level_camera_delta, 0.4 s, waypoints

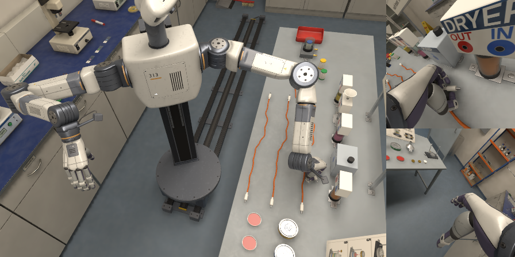R -438 812 474, 0 100 0, 20 0 -98, 96, tips 15 -12 123, 21 106 124, 4 106 125, -13 107 122, -28 104 102. L 419 1126 571, 6 99 -9, -83 0 -56, 13, tips 17 -28 107, 17 -67 108, 6 -43 74, -10 -40 66, -21 -39 60. Base. Camera 1928, -8 78 61, 100 10 0

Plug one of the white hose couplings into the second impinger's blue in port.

L502507503500500500501t500500500i500500500m500500500l500500499 B500500500
